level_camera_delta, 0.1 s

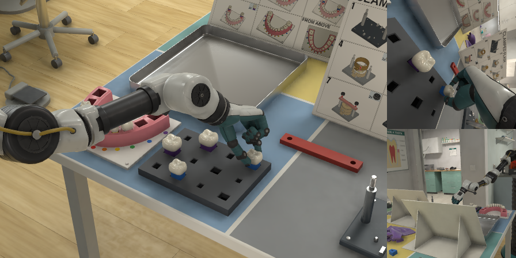R 101 836 1013, 38 88 -28, 58 0 82, 15, tips 15 26 125, 15 69 126, 7 43 74, -10 40 66, -22 39 59. Base. Camera 884, -1 60 80, 100 2 0

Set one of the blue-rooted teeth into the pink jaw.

R500500500500500500485t501511497i501489497m500500497r500500497l501501498 B500500500
